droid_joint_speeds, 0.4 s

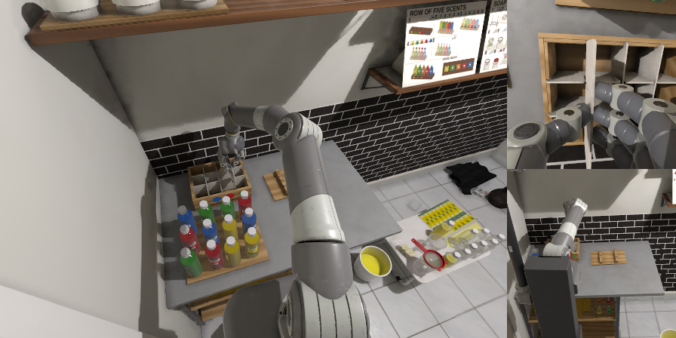R joints 15 75 41 57 -57 71 -93, 772 77 187, -2 12 -99, -5 99 12, 0, tips 0 -11 175, 30 9 177, 0 9 177, -30 10 178. Torso joints 962. Base. Camera 16 140 1028, 63 -15 -76, -23 -97 0

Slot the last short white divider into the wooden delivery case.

[-0.01, 0.04, -0.01, -0.02, 0.00, -0.02, 0.00, 1.00, 0.000, 0.000, 0.000, 0.000, 0.000, 0.000, 0.000, 0.000, 0.000, 0.000, 0.000, 0.000, 0.000, 0.000, 0.000, 0.000]
